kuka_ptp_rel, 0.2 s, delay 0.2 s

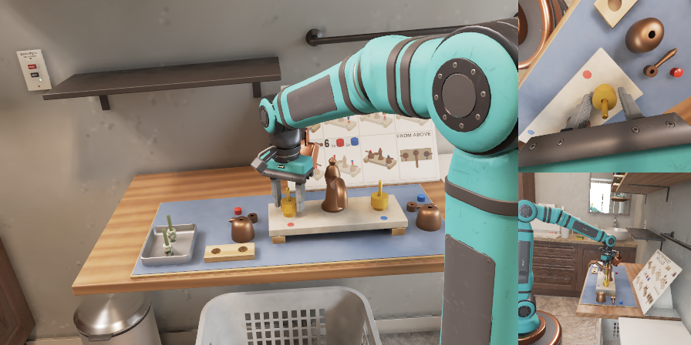R joints -15 -1 114 0 67 54, 601 145 839, 0 0 -100, 63 77 0, 48. Camera -289 292 1364, 90 -8 -44, -14 -99 -9

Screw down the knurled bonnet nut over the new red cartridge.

PTP_REL {A1 0.02, A2 0.00, A3 0.07, A4 -0.02, A5 -0.07, A6 -23.53}
